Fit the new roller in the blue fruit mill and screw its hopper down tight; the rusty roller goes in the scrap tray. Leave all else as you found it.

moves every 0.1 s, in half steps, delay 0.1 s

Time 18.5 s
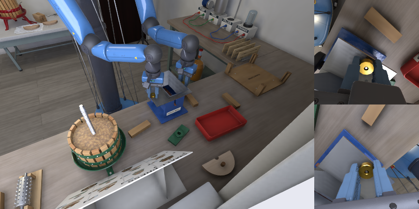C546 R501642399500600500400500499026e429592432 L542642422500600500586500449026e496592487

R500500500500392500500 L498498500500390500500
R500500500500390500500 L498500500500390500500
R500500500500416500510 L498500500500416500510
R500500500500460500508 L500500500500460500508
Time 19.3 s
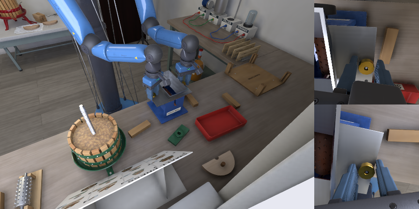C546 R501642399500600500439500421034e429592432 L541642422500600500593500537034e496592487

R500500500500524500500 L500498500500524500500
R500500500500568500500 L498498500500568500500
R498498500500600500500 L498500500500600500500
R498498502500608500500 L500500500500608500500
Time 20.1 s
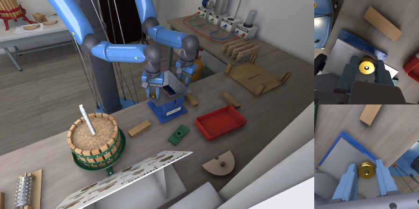C546 R501642399500600500403500526034e429592432 L541641422499600500570501428034e496592487

R500500500500610500500 L500500502500610500500
R500498500500610500500 L500498500500610500500
R500498500500608500500 L500498500500608500500
R500500500500608500500 L498500500500608500500
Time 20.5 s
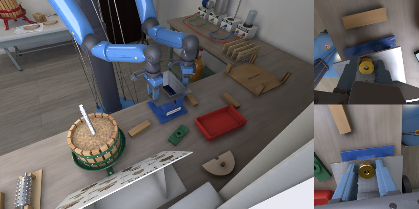C546 R502642399500600500454500589034e429592432 L541641422500600500494500400034e496592487

R500500500500610500500 L498500500500610500500
R500500500500610500500 L500500500500610500500
R500498500500610500500 L500500502500610500500
R500498500500608500500 L500498502500608500500
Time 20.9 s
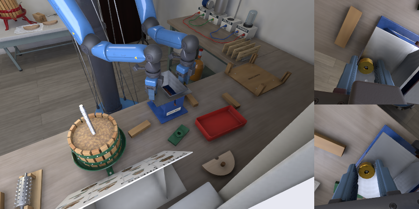C546 R502642399500600500535500594034e429592432 L541642422500600500422500437034e496592487

R500500500500608500500 L500498500500608500500
R498500500500610498500 L500500500500610500500
R498500500500610498500 L500500500500610500500
R500500500500610500500 L500500500500610500500
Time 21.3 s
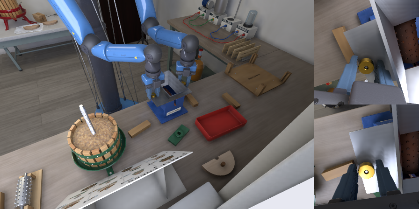C546 R501642399501600499593500537034e429592432 L541642422500600500401500515034e496592487

R500500500500610500500 L500498500500610500500
R500498502500610500500 L500498500500610500500
R500498502500608500500 L500500500500608500500
R500500500500608500500 L500500500500608500500
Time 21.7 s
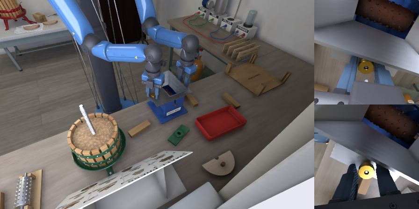C546 R502642399500600499590500456034e429592432 L541641422500600500445500584034e496592487

R498500500500610500500 L500500500500610500500
R498498500500610498500 L498498500500610500500
R500498500500610498500 L498498500500610500500
R500500500500610500500 L500500500500610500500
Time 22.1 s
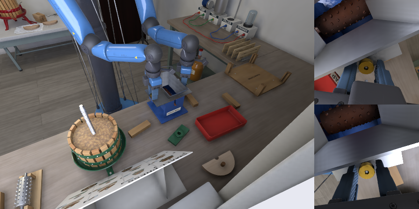C546 R501642399500600499528499404034e429592432 L541641422500600500525500597034e496592487

R500500500500584500500 L500500500500584500500
R500500500500540500500 L500500500498540500500
hold
L500500502500500500500
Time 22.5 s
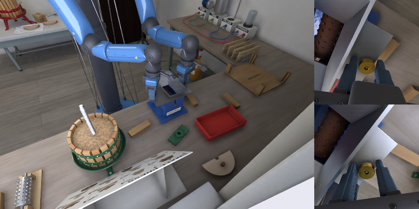C546 R501642399499600500479500402034e429592432 L541642422500600499568500574034e496592488

hold
R500498500500500500466 L500498500500498500466
hold
L500500500500500500500
hold
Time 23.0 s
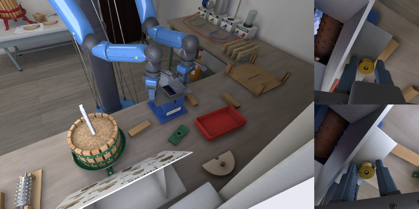C546 R502641399499600500479500402029e430592432 L541641422500600500567500574034e496592488

hold
hold
hold
hold
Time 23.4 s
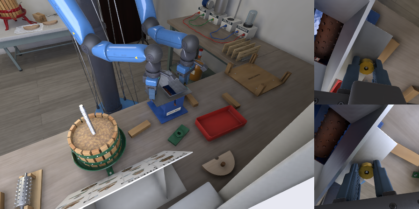C546 R502641399499600500479500402027e430592432 L541642422500600500567500574027e496592488

R498500500500474500500 L500498500500476500500
R498500500500430500500 L500498500500432500500
R500500500500400500500 L500498500500400500500
R500500500500392500500 L500498500500392500500
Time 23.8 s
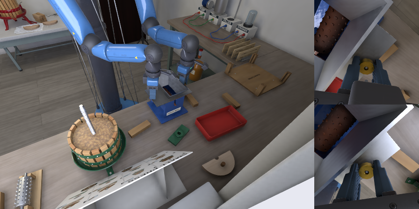C546 R502641399500600500504500400027e429592432 L541642422500600500548500588026e496592488

R500500500500392500500 L500498500500390500500
R500500500500390500500 L500498500500390500500
R500500500500390500500 L500498500500392500500
R500500500500390500500 L500498502500392500500
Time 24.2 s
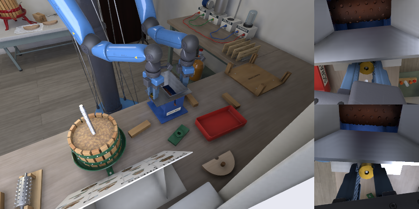C546 R502641399500600499576500435027e429592432 L541642422500600500467500595026e496592488

R500500498500390500500 L500498502500390500500
R500500498500392500500 L500498502500390500500
R500500498500392500500 L498498502500390500500
R500500500500390500500 L498498502500390500500
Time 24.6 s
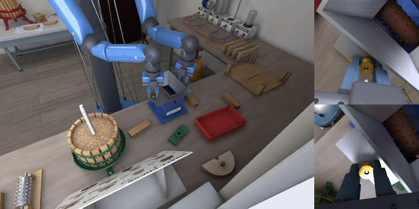C546 R501641399500600500599500513027e429592432 L541642422500600500408501540026e496592487

R500500500500390500500 L498498502500390502500
R500500500500390500500 L498498502500390502500
R500500500500390498500 L498498502502390500500
R502500500500390498500 L498498502502390500500
